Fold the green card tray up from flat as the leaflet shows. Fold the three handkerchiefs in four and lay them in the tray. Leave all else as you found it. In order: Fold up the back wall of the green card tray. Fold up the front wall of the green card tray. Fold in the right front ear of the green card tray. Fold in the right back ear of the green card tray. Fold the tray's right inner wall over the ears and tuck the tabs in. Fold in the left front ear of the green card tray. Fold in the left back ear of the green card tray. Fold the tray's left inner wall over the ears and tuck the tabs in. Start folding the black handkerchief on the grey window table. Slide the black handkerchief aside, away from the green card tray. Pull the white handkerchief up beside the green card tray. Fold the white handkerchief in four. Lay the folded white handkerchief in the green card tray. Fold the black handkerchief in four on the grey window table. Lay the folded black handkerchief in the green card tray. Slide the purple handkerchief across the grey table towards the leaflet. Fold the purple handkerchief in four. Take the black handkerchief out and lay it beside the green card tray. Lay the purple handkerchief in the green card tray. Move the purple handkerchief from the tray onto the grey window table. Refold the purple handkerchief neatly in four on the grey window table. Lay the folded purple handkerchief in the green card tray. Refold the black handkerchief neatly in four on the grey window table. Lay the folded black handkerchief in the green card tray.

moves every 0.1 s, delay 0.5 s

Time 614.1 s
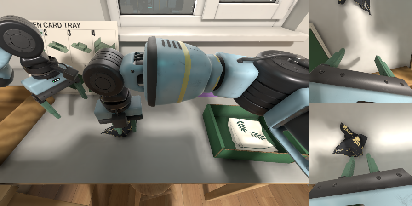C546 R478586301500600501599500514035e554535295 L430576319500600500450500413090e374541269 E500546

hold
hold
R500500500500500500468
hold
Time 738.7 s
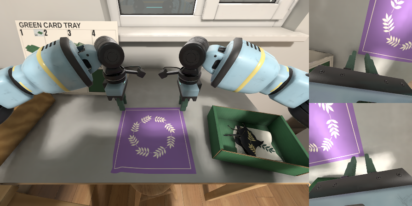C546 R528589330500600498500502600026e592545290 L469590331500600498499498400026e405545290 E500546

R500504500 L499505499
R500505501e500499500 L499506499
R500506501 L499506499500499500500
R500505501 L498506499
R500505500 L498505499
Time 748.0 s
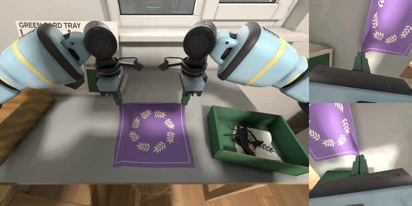C546 R527578325500600500501500600002e593541290 L468579325500600500500500400000e402542289 E500546

R500490480e507489495 L500491480e492490495
R500493479e508484494 L500493479e493485494
R500495479e507489495 L500495479e493487494
R500497478e506494496 L501497478
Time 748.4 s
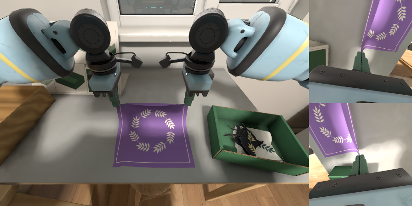C546 R528572318500600500501500600002e596534288 L468573318500600500500500400000e399535288 E500546

R500498478 L501499478
R500501479 L500501479
R499505479500500501500 L500504479
R499508479 L500507479
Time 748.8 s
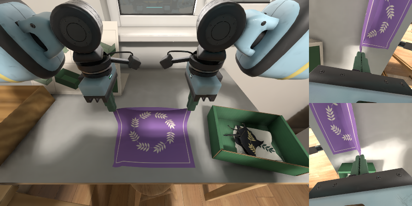C546 R528568309500600500501500600002e599529286 L468569309500600500500500400000e396530286 E500546

R500509479 L501509479
R500510480 L501510480
R500511481 L500511481
R500513483 L500514483
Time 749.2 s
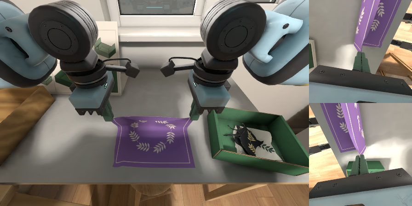C546 R528568300501600500501500600002e601527284 L468569300500600500500500400000e394529284 E500546

R500515484 L500516484
R500516485 L500517485
R500517485e501505500 L500517485
R500518487e501505500 L500517487
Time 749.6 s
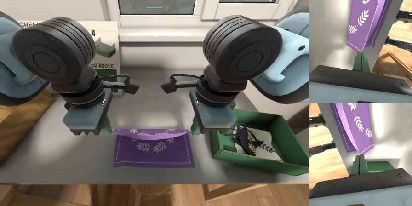C546 R527572290500600500501500600002e603529284 L468573290500600500500500400000e392530283 E500546

R500518488 L500518488
R500515491 L500516491
R500511494 L500511494e501503500
R500506497 L500506497e501500500
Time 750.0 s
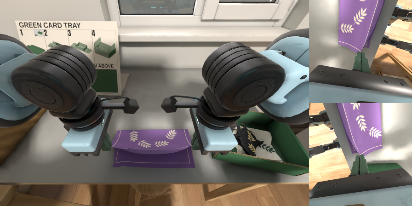C546 R527579283500600500501500600002e604532284 L468580283500600500500500400000e391533283 E500546

Le501500500
hold
hold
R501504499 L501504500
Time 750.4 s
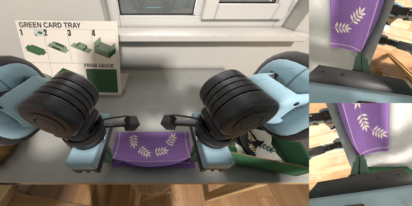C546 R527586278500600500501500600002e604535284 L468587279501600500500500400000e391537283 E500546

R501508499 L501508499
R502509499 L502509499
R502508499 L502508499
R501505499 L501505499
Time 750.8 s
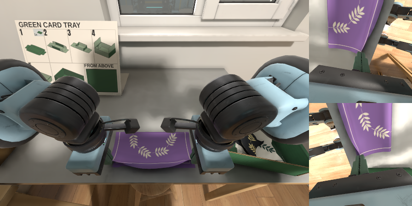C546 R527587278500600500501500600002e604536284 L468588278500600500499500400000e391537283 E500546

R500502499
hold
R500500500
R500500501500500500510 L500500500500500500512
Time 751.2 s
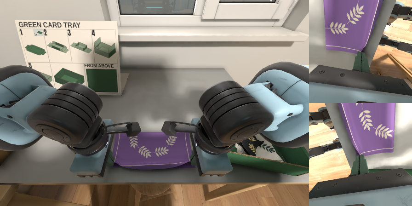C546 R528589278500600500501500600002e605537284 L469591278501600500500500400000e391539283 E500546

hold
R500500500
hold
R500500500500500500511 L500500500500500500510
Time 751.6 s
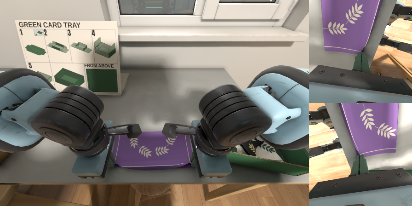C546 R528590277500600500501500600002e605538284 L469592277501600500500500400000e391540283 E500546

hold
R500500500500500500506 L500500500500500500506
hold
hold
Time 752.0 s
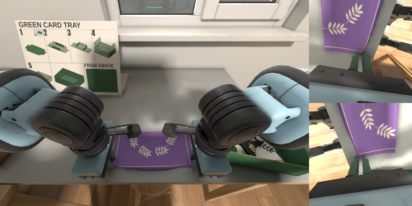C546 R528590277500600500501500600012e605538284 L469592277501600500500500400012e391540283 E500546

hold
R500495500 L500495500
R500489500 L500489500
R501483501 L499483501
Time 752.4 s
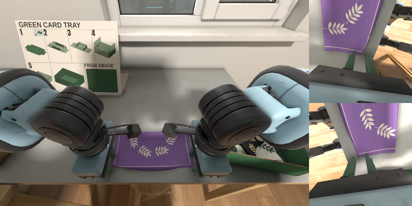C546 R528590277500600500501500600029e605538284 L469592277501600500500500400028e391540283 E500546

R503480503500500500497 L498480503
R506479507 L494479507
R508481509 L492481509500500500497
R507485509 L493485508
R506489506 L495489506e496492496
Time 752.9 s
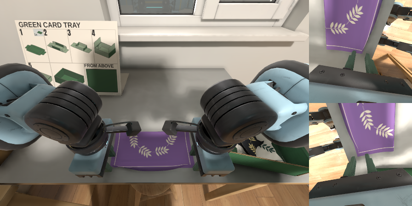C546 R528587277500600500501500600029e605537284 L469589277501600500499500400028e391538283 E500546

R503495503 L497494503
hold
hold
R500500500
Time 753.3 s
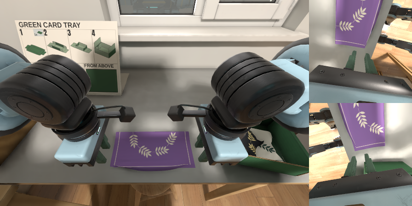C546 R531579280500600500501500600026e607533282 L466580280501600500500500400025e389534282 E500546

hold
hold
R500500503500497500500 L503500500500497500500
R500500506500494500500 L506501500500494500500
R499499510500491500500 L510501499500490500500
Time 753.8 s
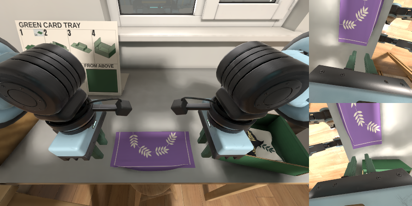C546 R532577282500600500501500600026e608532281 L465578282500600500500500400025e388532281 E500546

R499499512500488500500e498500501 L513500498500488500500
R499499513500487500500e498499501 L514500498500487500500
R499500513500487500497 L514501499500487500500
R499500513500487500497 L514501499500487500500
R499499513500487500500 L514500498500487500497
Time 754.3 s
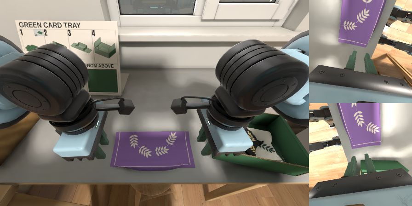C546 R532577283500600500497500600026e608532281 L466578282500600500504500400025e389532281 E500546

R499499512500487500500 L514501498500487500500
R498499512501487500500 L514501498500487500500
R498499513501487500500 L514500498500487500500
R499499513500488499500 L514500498500487500500
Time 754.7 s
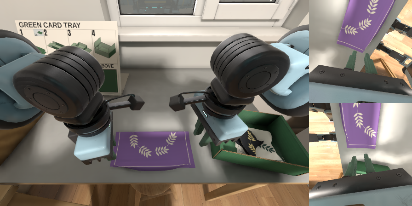C546 R531576288500600500478500598023e607532282 L472579281500600500523500403025e395531285 E500546

R499499513500488499500 L514501499500487500500
R499499513500487500500 L514501499500487500500e514492504
R499500511500487500500 L514501498500487500500e514493504
R499501509500487500500 L514500498500487500500
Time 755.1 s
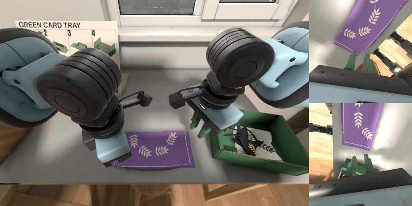C546 R531576294500600500457500590023e606534283 L479579280500600500544500410024e401529288 E500546

R498503507500487500500 L515502498500487500500
R498503506501487500500 L517502499501487500500
R499504504500487500500 L518503499501487500500
R499504504500487500500 L519503498501488500500
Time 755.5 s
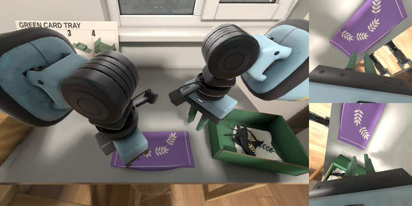C546 R530576300500600500440500580023e604535284 L485579279500600500561500421022e408528290 E500546

R498504504500487500500 L519503498501487499500
R498504504500488500500e498499501 L519503499501487499500
R498504504500487500500 L519504499501487500500
R499504504500487500500 L520504499501487500500
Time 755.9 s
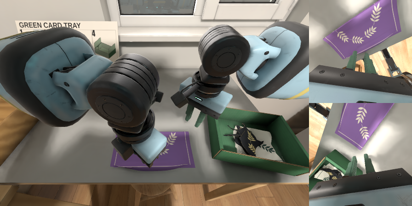C546 R530577303500600500426500567023e603536285 L492580278500600501575501434022e415526292 E500546

R499504504500487500500 L519503499500487499500
R498504504500487500500 L519503498500487499500
R498504504500488500500 L519503498501487500500e520495500
R499505503500487500500 L520504499501487500500
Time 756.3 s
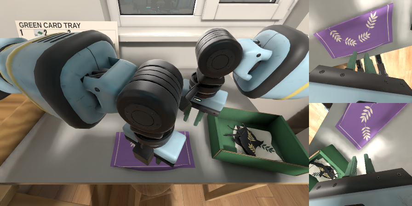C546 R529579305500600500414501551023e602537285 L501581278500600502587501450022e424525294 E500546

R499506501500487501500 L521505499501487500500
R499508498500487501500 L522507499501488499500
R500511492500487501500 L526510500501488499500
R501512488500488501500 L528513501501488500500
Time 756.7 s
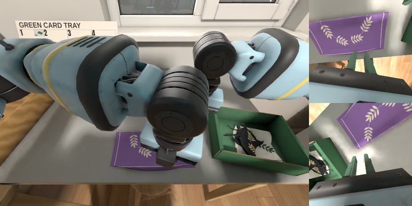C546 R528580307500600500406501533023e601538286 L509583277500600502595501468022e433525295 E500546

R501511489500490501500 L525512501501491501500
R500509492500493501500 L519509501501494500500
R500505495 L510504501
R500501498499499500500 L502501501500499500500
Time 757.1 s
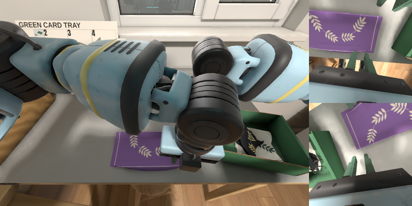C546 R528583307500600500401500517023e601540286 L517585276500600503599501485022e442524294 E500546

L500500500
R500500500500500500500
hold
R500502500 L500501500
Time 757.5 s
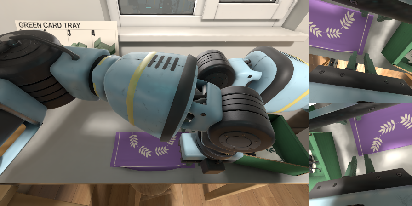C546 R528587302498600500400498501023e603543285 L527590276499600504600501499022e453526293 E500546

R499503501 L499503500
R499505500 L499505499
R499507500 L500505499500500499500
R499508500 L500505498
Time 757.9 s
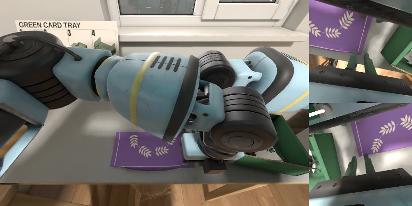C546 R528588302498600499400498500023e603543285 L528590276498600504600502500022e454527293 E500546

R499507500 L499506499e499499500
R499505500 L499505499
R499504500 L500503499
hold
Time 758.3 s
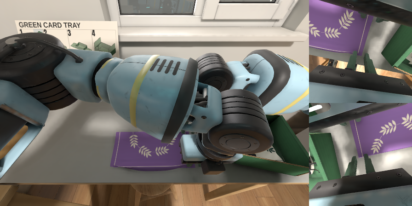C546 R528589302498600499400498501023e603544285 L528591276499600504600501500022e454527293 E500546

R500501500
hold
hold
hold
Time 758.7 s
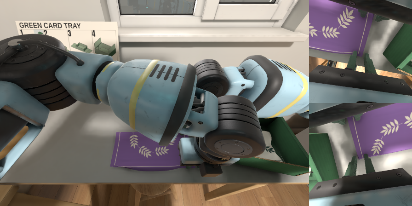C546 R527592302498600499400498501023e603546285 L528594276499600504600501500022e454528293 E500546

R500502500 L500502500
R500503500 L500503500
R500504500 L500504500
R500505500 L500505500
hold
R500505500500500500496 L500504500500500500496
hold
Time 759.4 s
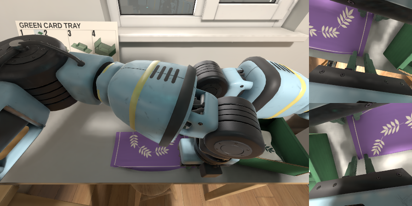C546 R527593302498600499400498501023e603546285 L528594276499600504600501500022e454528293 E500546

R501505500500500499496 L500504500500500500496
R501504500
R502504500500500499496 L501504500500500499496
hold
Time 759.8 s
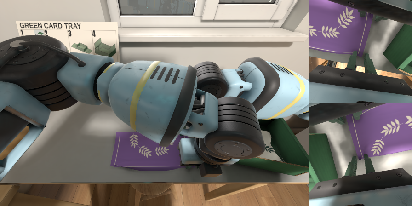C546 R527593302498600499400498501021e603547285 L528594276499600505600501500020e454528294 E500546

R502505500500500499497 L501504500499500500497
L501504500499500500500
R502505500499500500497 L501505500500500499497
hold
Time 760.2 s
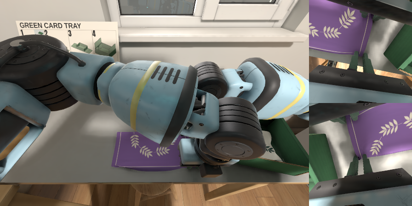C546 R527593302498600500400498501011e603547285 L528594276499600505600501500011e455528293 E500546

R501504500500500499506 L500504501500500500506
hold
R500505500 L500504500500500500497
hold
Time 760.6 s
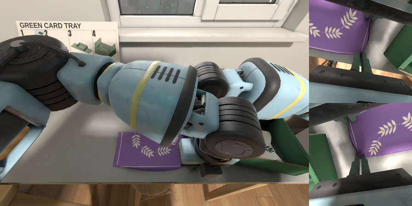C546 R527593302498600500400498501002e603547285 L528594276499600505600501500002e455528294 E500546

R500504500500499500494 L500504501
hold
hold
R501505500
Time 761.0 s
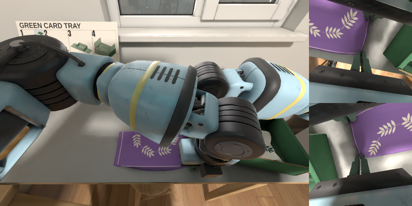C546 R527593302498600500400498501006e603547285 L528594276499600505600501500004e454528294 E500546

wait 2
R500501500499500499500 L500501501
R500497500 L499497501
R499491501500500498500 L498491501
R498485501 L497486500500500499500
R496484500 L496485500
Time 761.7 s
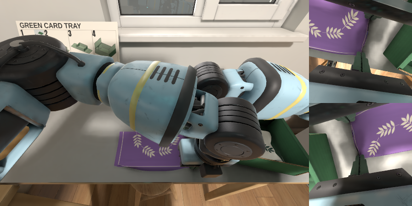C546 R527593302497600500400497500002e603547285 L528594276500600505600500500002e454528294 E500546

R495484500 L495485500
R494485500 L494485500
R494485500 L494486500
R495488500 L495489500499500500500
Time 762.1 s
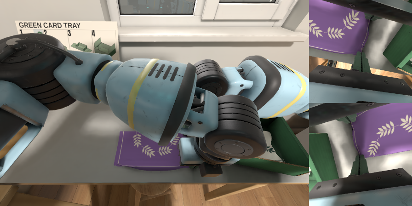C546 R527592302499600499400499500002e602546285 L527592276500600505600500500002e453527293 E500546

R496492500 L497492499
R498496500 L499496500
hold
L500500500
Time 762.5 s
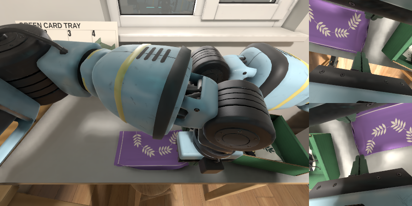C546 R525585302500600499400500500002e600542287 L525586276500600505600500500002e451524293 E500546

hold
R499500500
R497497500 L497497500
R493493501 L493493500
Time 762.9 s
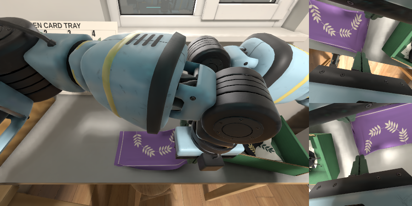C546 R523581302500600499400500500002e598540288 L524582276500600504600500500002e449523293 E500546

R489489501 L489489500
R486486500 L486486500
R484485500e485487505 L484485500
R483487500e484480504 L483487500
R482488500e484478503 L482488500
